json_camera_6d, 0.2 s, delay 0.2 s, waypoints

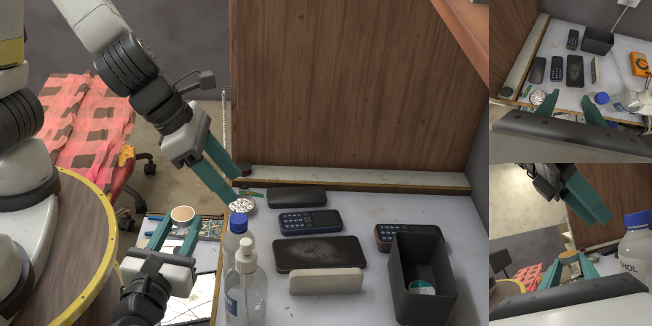R -108 104 916, 23 -58 78, 97 14 -19, 40. L -24 35 883, 57 69 45, -9 59 -80, 53. Camera 834, 0 -80 -60
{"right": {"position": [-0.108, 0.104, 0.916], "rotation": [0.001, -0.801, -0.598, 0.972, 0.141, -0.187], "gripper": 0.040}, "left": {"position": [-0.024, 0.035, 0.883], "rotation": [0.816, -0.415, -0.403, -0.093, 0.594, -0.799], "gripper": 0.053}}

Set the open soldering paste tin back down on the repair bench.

{"right": {"position": [-0.107, 0.104, 0.916], "rotation": [0.009, -0.810, -0.587, 0.973, 0.143, -0.184], "gripper": 0.030}, "left": {"position": [-0.070, 0.050, 0.885], "rotation": [0.830, -0.397, -0.392, -0.092, 0.595, -0.798], "gripper": 0.053}}
